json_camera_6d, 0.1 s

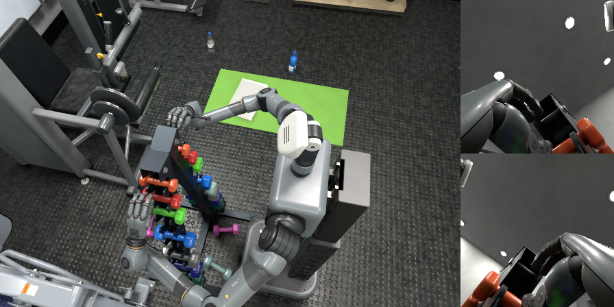R -208 -96 1288, -24 83 -51, -4 -53 -85, 40, tips 17 18 124, 26 75 125, 6 76 125, -15 75 121. L -285 165 1134, 24 -85 47, 5 49 87, 40, tips 17 -19 123, 26 -75 125, 6 -75 124, -15 -76 121. Base. Camera 2234, -4 -51 -86
{"right": {"position": [-0.208, -0.096, 1.288], "rotation": [0.970, 0.182, -0.159, -0.039, -0.530, -0.847], "gripper": 0.040, "thumb": [0.017, 0.018, 0.124], "index": [0.026, 0.075, 0.125], "middle": [0.006, 0.076, 0.125], "ring": [-0.015, 0.075, 0.121]}, "left": {"position": [-0.285, 0.165, 1.134], "rotation": [0.971, 0.184, -0.154, 0.045, 0.490, 0.870], "gripper": 0.040, "thumb": [0.017, -0.019, 0.123], "index": [0.026, -0.075, 0.125], "middle": [0.006, -0.075, 0.124], "ring": [-0.015, -0.076, 0.121]}, "base": [0.000, 0.000, 0.000]}

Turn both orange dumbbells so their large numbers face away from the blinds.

{"right": {"position": [-0.215, -0.067, 1.286], "rotation": [0.970, 0.182, -0.160, -0.041, -0.527, -0.849], "gripper": 0.040, "thumb": [0.017, 0.019, 0.124], "index": [0.026, 0.075, 0.125], "middle": [0.006, 0.076, 0.125], "ring": [-0.016, 0.076, 0.121]}, "left": {"position": [-0.278, 0.150, 1.160], "rotation": [0.971, 0.183, -0.155, 0.046, 0.491, 0.870], "gripper": 0.040, "thumb": [0.017, -0.019, 0.123], "index": [0.026, -0.076, 0.125], "middle": [0.006, -0.075, 0.124], "ring": [-0.015, -0.075, 0.121]}, "base": [0.000, 0.000, 0.000]}
